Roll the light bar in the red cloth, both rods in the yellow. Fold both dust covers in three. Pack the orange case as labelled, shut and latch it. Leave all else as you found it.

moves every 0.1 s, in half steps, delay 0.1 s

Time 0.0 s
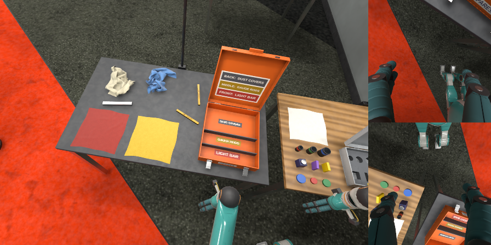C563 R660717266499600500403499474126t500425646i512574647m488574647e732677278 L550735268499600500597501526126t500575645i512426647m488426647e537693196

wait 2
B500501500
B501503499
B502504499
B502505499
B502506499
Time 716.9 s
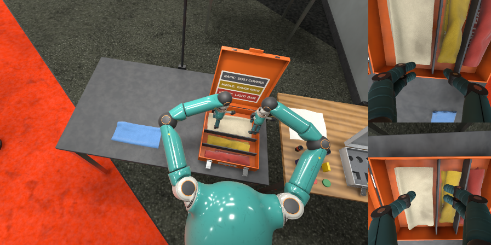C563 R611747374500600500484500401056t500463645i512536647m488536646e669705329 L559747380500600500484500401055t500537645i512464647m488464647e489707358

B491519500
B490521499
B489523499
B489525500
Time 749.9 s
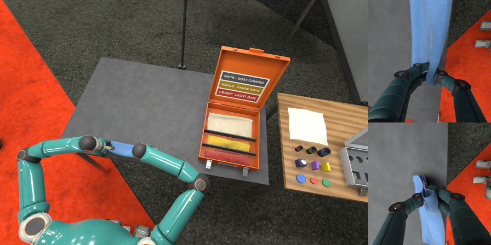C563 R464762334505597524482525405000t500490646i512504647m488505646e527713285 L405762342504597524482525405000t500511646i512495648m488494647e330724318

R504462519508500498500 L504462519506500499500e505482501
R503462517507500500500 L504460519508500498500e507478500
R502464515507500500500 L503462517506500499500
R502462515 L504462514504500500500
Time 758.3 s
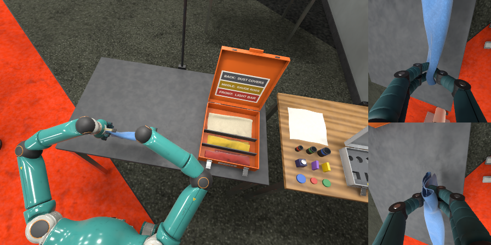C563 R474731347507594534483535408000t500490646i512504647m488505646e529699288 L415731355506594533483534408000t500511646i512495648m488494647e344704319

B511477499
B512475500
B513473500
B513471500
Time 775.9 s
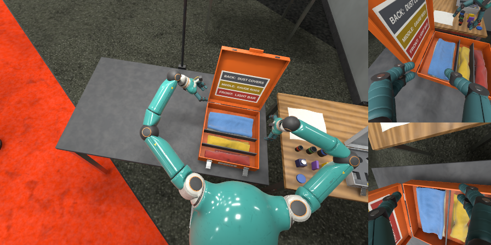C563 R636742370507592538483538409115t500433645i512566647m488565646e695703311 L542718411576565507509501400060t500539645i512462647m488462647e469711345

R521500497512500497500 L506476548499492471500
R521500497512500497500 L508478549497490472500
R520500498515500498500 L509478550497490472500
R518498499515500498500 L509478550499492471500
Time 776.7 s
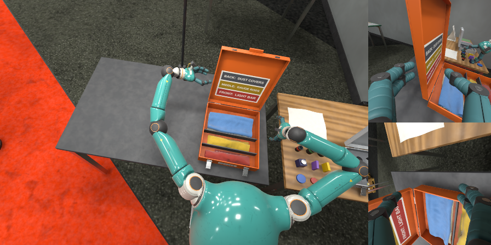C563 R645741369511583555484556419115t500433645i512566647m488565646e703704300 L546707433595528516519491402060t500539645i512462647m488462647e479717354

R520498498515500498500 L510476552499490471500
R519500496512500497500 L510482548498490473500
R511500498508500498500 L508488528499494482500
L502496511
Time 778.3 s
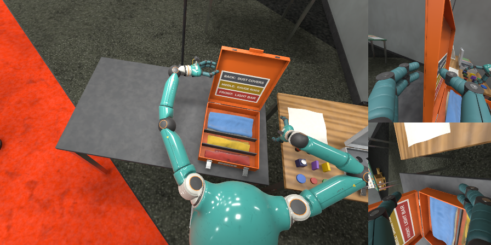C563 R649741368512577563486564425115t500433645i512566647m488565646e706705294 L557702442598507520521484403038t500527645i512472646m488472646e489721360

L521500497500502500500
L512498497
hold
L500500500
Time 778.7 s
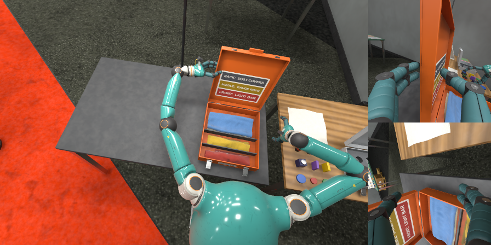C563 R649741368512577563486564425115t500433645i512566647m488565646e706705294 L561701441598507519520484403042t500530645i512471646m488471647e491722360

hold
Lm500500499
L506500494503502498500
L509500488505504497500
L504500484505506497500
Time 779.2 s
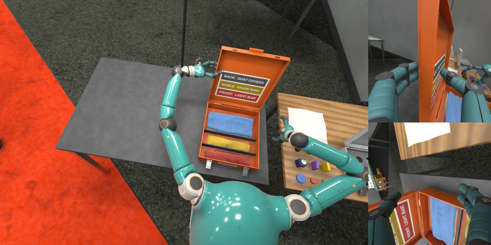C563 R649741368512577563486564425115t500433645i512566647m488565646e706705294 L562702440598505518518486403042t500530645i512471646m488471646e490723360

L499500482506508499500
L498500480506510499500m500501500
L497498479507510496500i500502500
L495498480507508496500
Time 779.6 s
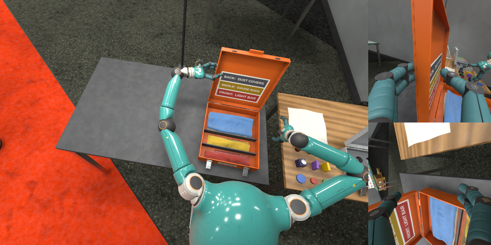C563 R649741368512577563486564425115t500433645i512566647m488565646e706705294 L561701437599503513513489401043t500530645i512469647m488470646e489724360

L495500480505508497500i500503500m500502500
L493500481505508497500
L493498481506508499500i500503500
L492498479506510499500m500503501
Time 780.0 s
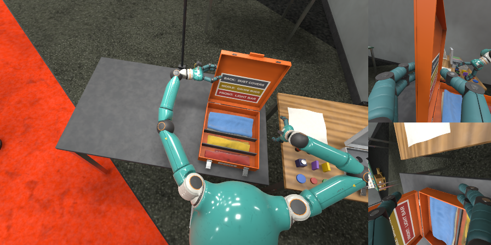C563 R649741368512577563486564425115t500433645i512566647m488565646e706705294 L560701432600500507507493400043t500530645i512470647m488470647e487726359

L493500481505510497500
L493502481504510500500m500502500
L496502481504510502500
L496500481503510505500
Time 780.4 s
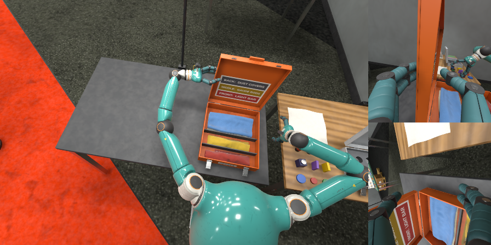C563 R649741368512577563486564425115t500433645i512566647m488565646e706705294 L559701428600500500500497400041t500530645i512472647m488471647e486727358

L496502481503512505500i500500499
L493504481503512505500
L494504483503512505500i500499500m500501499
L494502483503512505500
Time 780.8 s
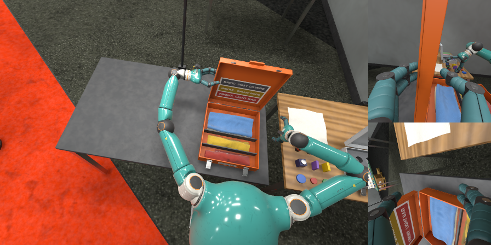C563 R649741368512577563486564425115t500433645i512566647m488565646e706705294 L557702424600503492492499400041t500530645i512472646m488471647e487725359

L496502481503512505500
L496502481503512505500
L496502481503510505500
L497504479504508507500m500499500
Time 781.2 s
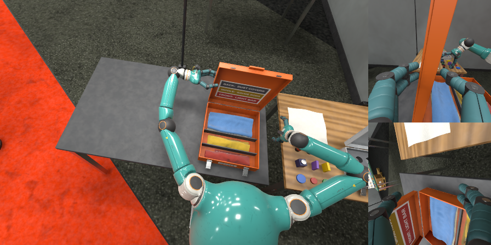C563 R649741368512577563486564425115t500433645i512566647m488565646e706705294 L556702420598507483483501401041t500530645i512471647m488472646e489723359

L497504479504508507500
L495506480504508507500
L497506479504506507500
L497506479504506507500
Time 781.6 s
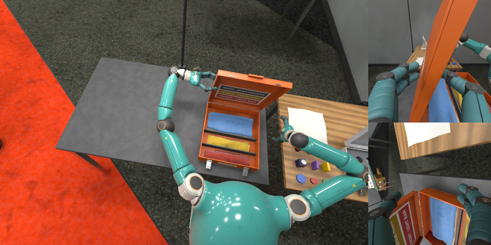C563 R649741368512577563486564425115t500433645i512566647m488565646e706705294 L555704415597513478477503403042t500530645i512471647m488471646e488723359

L497504479506508506500
L497504479507508508500e489490493
L496506481504506507500
L497502488
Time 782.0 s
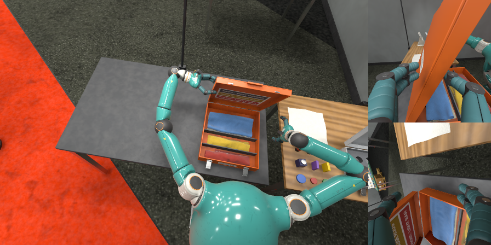C563 R649741368512577563486564425115t500433645i512566647m488565646e706705294 L555705410595519474473506404043t500531645i512471647m488471646e485722358

L500500496501502502500
hold
Lt500499500
hold
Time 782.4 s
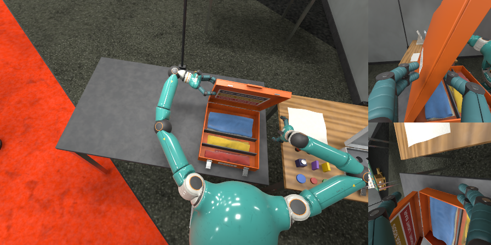C563 R649741368512576563486564425115t500433645i512566647m488565646e706705294 L554705409594520473471507404043t500531646i512471647m488471646e484722357

Lt500498500
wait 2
L498506492504500502500t500503500i500495500m500495500
L496510481506502506500t500504500
L495512477509504506500t500505500
L497510476509504506500
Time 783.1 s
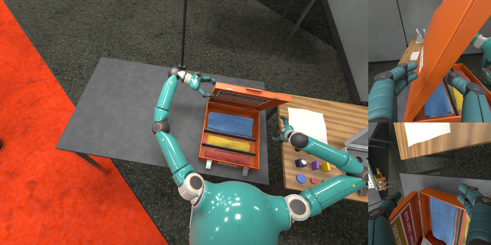C563 R649741368512576563486564425115t500433645i512566647m488565646e706705294 L554707406593524473470510405051t500535646i512467647m488467646e481722355

L495510477509502506500t500501500
L495510477509502506500
L497512479509502506500t500499500
L498512478507504508500
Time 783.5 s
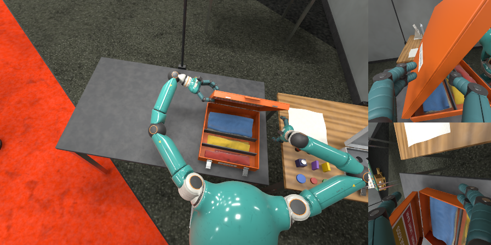C563 R649741368512577563486564425115t500433645i512566647m488565646e706705294 L553710401591530473468514406054t500537646i512467647m488467646e476723352

L495512477507502508500t500498500
L495514477510500508500t500497500
L495516477511498510500
L497516476511498510500
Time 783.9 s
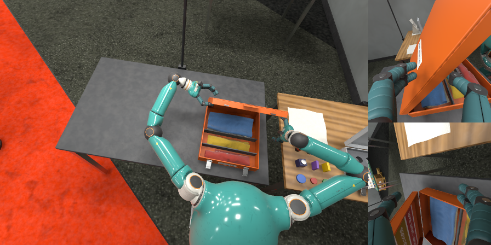C563 R649741368512577563486564425115t500433645i512566647m488565646e706705294 L552713396589538475467519408053t500537646i512467647m488467646e471722349

L497516476510500508500t500497499
L495516477510500508500t500496499
L495518477511498510500
L497516476511498510500
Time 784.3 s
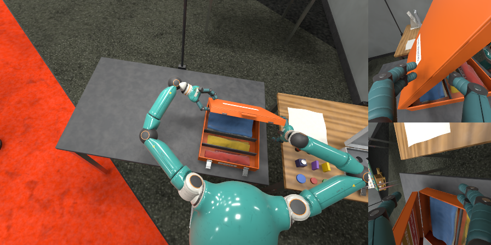C563 R649741368512577563486564425115t500433645i512566647m488565646e706705294 L551717391587545479466524409052t500535645i512467647m488467646e465721344

L497516479510498508500
L499516482510498505500t500497500
L499518482509500504500e477490474
L499518482509500504500
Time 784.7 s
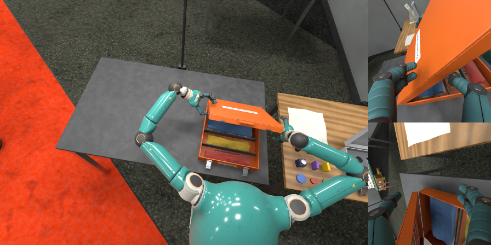C563 R649741368512577563486564425115t500433645i512566647m488565646e706705294 L550721387585550484466529411052t500535645i512467647m488467646e460720339

L499518482509498506500
L499520482509498506500
L500518484509498504500
L500518484509498504500
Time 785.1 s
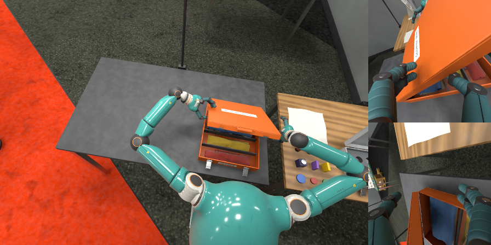C563 R649741368512577563486564425115t500433645i512566647m488565646e706704294 L549725383583554488466534412052t500535645i512467647m488467646e457718335

L500518484509498504500
L500518484510498505500
L500520484510496505500
L500520484511496503500
